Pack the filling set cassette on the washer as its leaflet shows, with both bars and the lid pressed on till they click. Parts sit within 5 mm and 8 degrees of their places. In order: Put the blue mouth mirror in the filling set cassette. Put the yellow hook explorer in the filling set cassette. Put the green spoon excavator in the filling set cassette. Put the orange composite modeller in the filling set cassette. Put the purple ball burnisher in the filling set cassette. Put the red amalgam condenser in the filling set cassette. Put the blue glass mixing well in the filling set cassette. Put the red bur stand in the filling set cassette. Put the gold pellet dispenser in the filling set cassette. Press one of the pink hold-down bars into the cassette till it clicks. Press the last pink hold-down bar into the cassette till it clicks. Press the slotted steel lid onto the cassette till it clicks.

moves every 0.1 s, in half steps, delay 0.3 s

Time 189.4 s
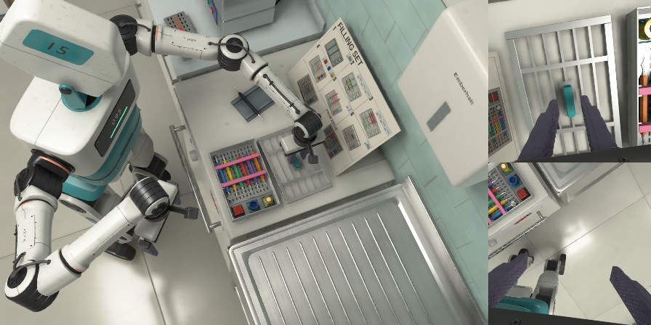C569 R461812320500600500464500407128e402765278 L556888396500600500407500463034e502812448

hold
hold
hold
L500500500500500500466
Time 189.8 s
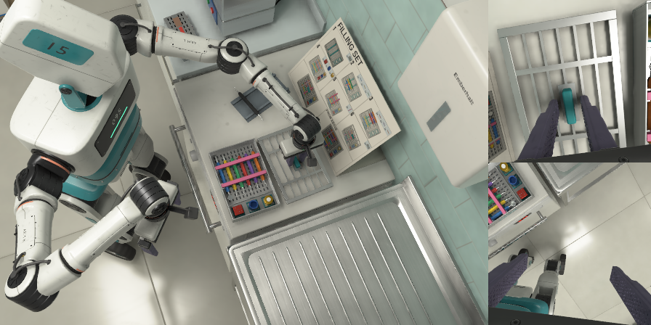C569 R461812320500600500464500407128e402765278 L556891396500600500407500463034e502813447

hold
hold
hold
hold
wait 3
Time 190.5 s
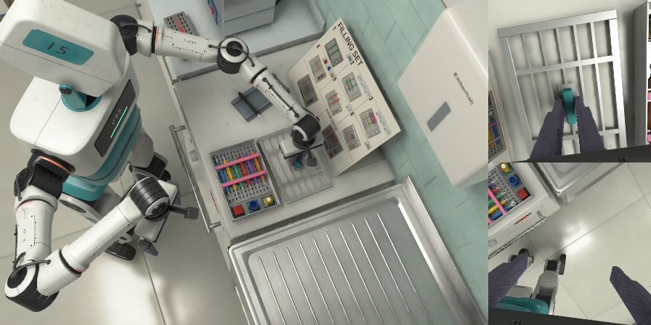C569 R460812320500600500464500407128e402765278 L556891396500600500407500463014e502813447

L500488500
L500470500
L494446498e504466514
L481426491
L453434480500502503500
L417464467
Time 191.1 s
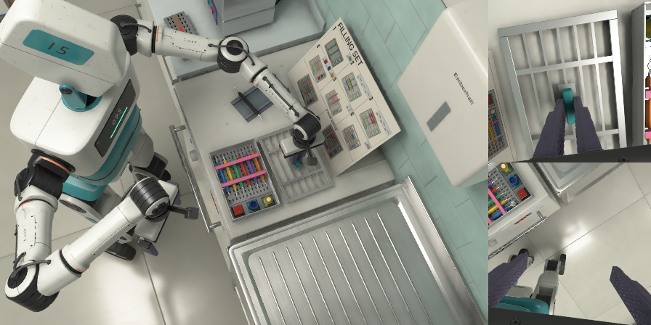C569 R461812320500600500464500407128e402765278 L555885396500600500407500463014e503810449

L395488459500504503500
L388494455502504504500
L388496455500504506500e501494493
L392498456500504506500
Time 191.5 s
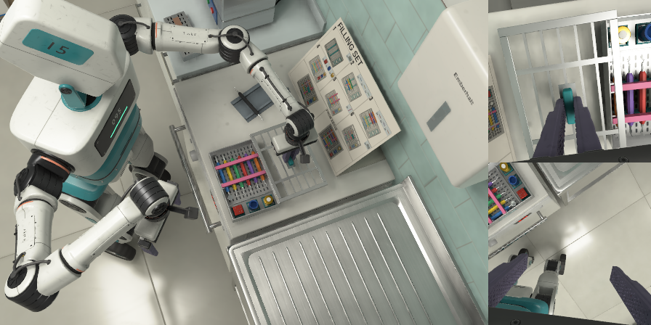C569 R461812320500600500464500407128e402765278 L542876391500600500407500464014e503806455

L413504466
L445516478
L472518489
hold
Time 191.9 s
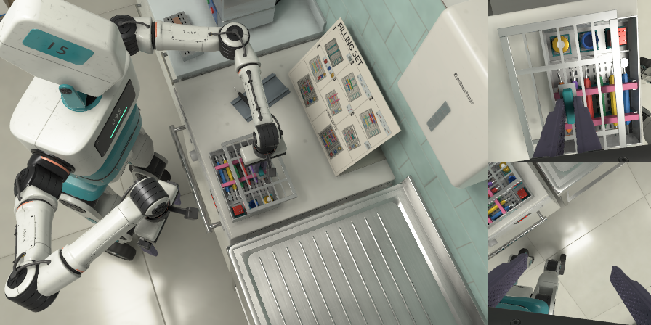C569 R460812320500600500464500407128e402765278 L519876381498600501406498466014e503805453

hold
hold
L501508498502500501500
L500518497
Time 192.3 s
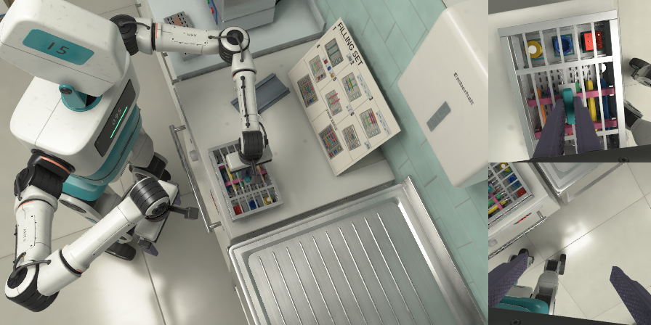C569 R461812320500600500464500407128e402765278 L514879379497600501406497466014e503807452

L498518499
L500512500
L495506503
L490502505
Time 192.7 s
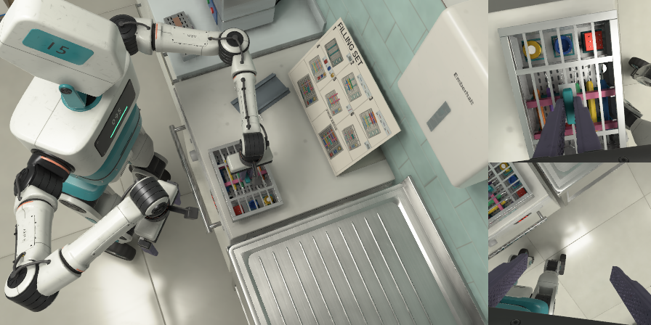C569 R461812320500600500464500407128e402765278 L514881378496600502406497466014e503808451

L493502502498500499500
L497504500500500497500
L500506500498500496500
L500506500
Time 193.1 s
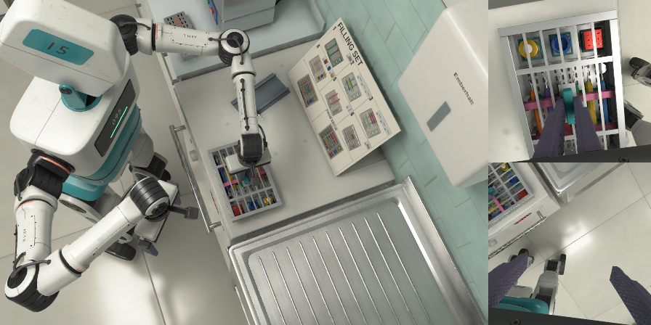C569 R461812320500600500464500407128e402765278 L513882379496600501406497466014e503809452

L500510500
L501516498500500500500
L500520500
L500526500
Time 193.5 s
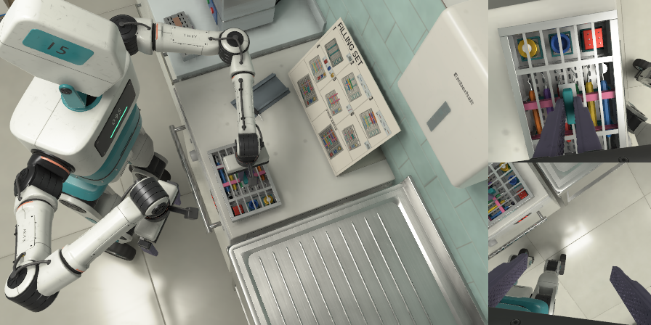C569 R460812320500600500464500407128e402765278 L513884379499600500406500466014e503809453

hold
L500520500
L500508500
L500496500
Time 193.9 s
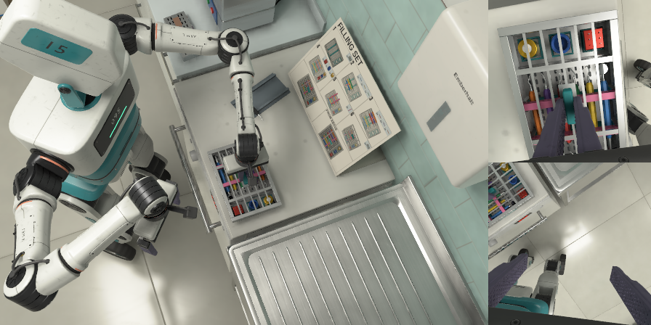C569 R460812320500600500464500407128e402765278 L513885379500600500406500466013e503810453

L500494500
hold
L500492500
hold
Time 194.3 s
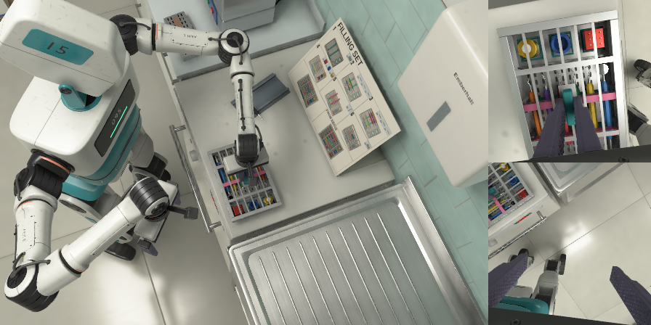C569 R461812320500600500464500407128e402765278 L513885379499600500406500466014e503810453

L500498500
hold
hold
hold
L500500500500500500521
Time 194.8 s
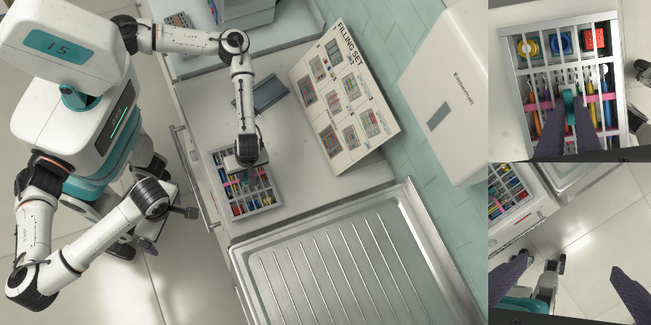C569 R461812320500600500464500407128e402765278 L513885379499600500406499466014e503810453

hold
hold
hold
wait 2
L499500502
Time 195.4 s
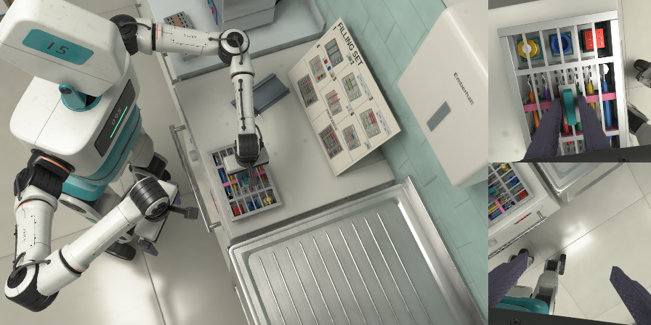C569 R460812320500600500464500407128e402765278 L513885379499600500406500466035e503810453

L499484502
L500460500
L501438498
L498424499
L490414496
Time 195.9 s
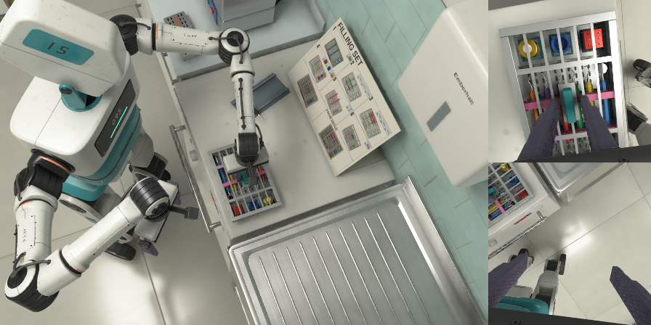C569 R461812320500600500464500407128e402765278 L513880379499600500406500467035e503808453

L478410491e499454489
L464414487e497452482
L454422483e496458478
L458440484e496470478
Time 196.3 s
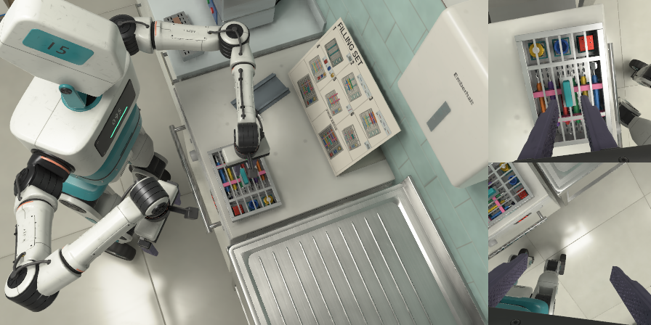C569 R461812320500600500464500407128e402765278 L509860377500600500406500466035e503800453

L468458488e496476483
L484480494
L494494498
hold
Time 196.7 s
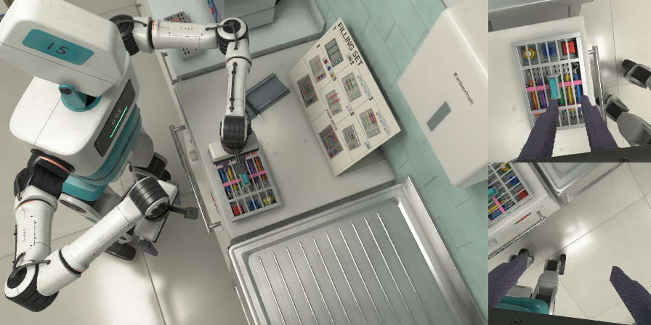C569 R460812320500600500464500407128e402765278 L502848375500600500406500466035e502792449

hold
hold
hold
hold
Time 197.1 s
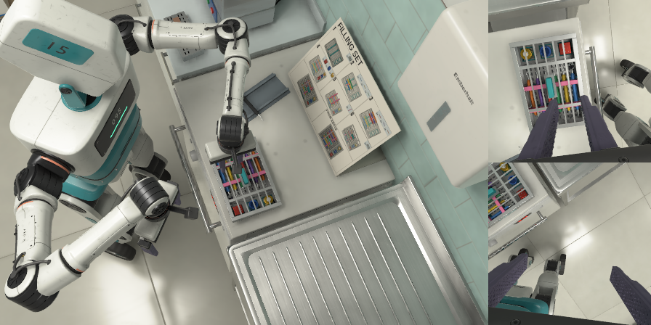C569 R460812320500600500464500407128e402765278 L501847374499600500406499466035e502792448

hold
hold
hold
hold
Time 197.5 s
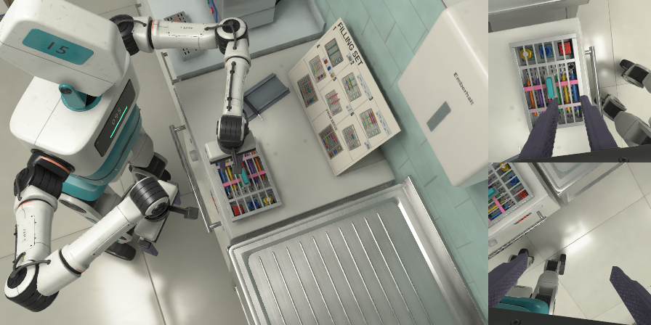C569 R460812320500600500464500407128e402765278 L501848374499600500406499467035e502792448

hold
hold
hold
hold
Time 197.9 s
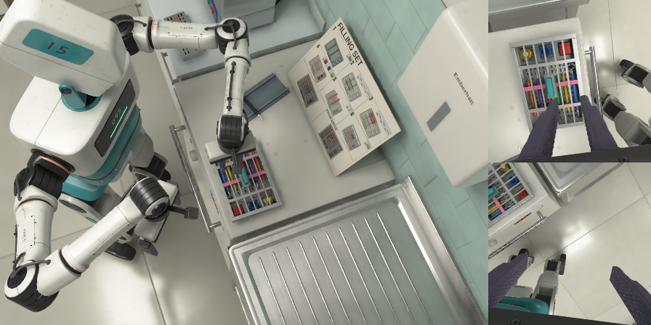C569 R460812320500600500464500407128e402765278 L501848374499600500406499467035e502792448

done
